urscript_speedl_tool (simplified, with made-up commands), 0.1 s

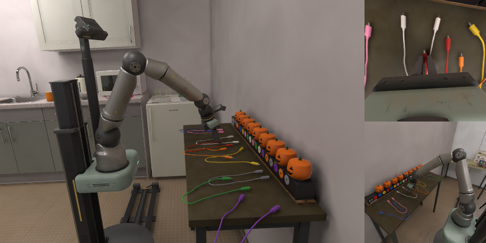R 163 396 1080, 34 93 9, 26 0 -97, 10. Base. Camera 418, -1 26 97, 100 5 0

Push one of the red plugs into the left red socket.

speedl(in_tool([0.023, -0.040, -0.171, 0.00, 0.00, 0.00]), a=5)
rq_move(254)
set_base([0.000, 0.000, 0.00])
